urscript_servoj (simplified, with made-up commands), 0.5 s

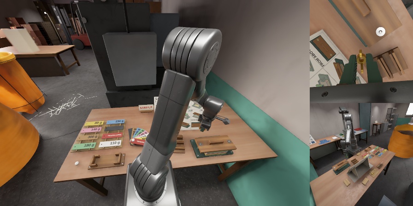R joints 48 27 103 1 42 -106, 295 -359 203, 10 -9 -99, -83 54 -13, 16. Torso joints 531. Base. Camera -85 -10 763, 77 -7 -64, -10 -100 0
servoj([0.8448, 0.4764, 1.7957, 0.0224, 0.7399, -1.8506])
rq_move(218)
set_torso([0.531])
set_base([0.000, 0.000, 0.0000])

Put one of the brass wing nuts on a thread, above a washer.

servoj([0.9304, 0.5948, 1.8326, 0.0140, 0.7064, -1.9194])
rq_move(255)
